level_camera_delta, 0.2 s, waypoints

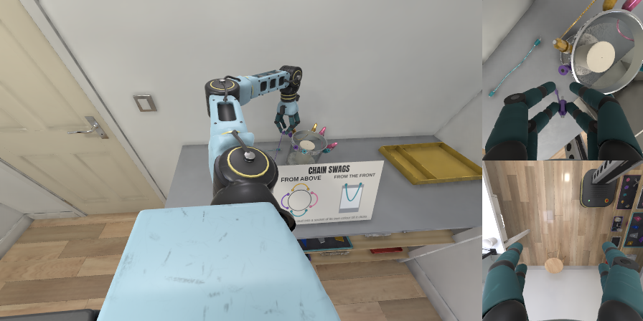R 311 156 -546, 0 100 0, -7 0 100, 112, tips 19 -66 131, 19 66 131, -19 66 131, -19 -66 131. L 205 430 613, 13 99 -8, 74 -15 -65, 19, tips 19 17 131, 19 -18 131, -19 -12 133, -19 13 133. Base. Head 86 46. Camera 670, 0 72 69, 100 0 0

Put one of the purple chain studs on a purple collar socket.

R499500499 L521501455501498499499i500501500m500516493r500483493 B499500500 E499500
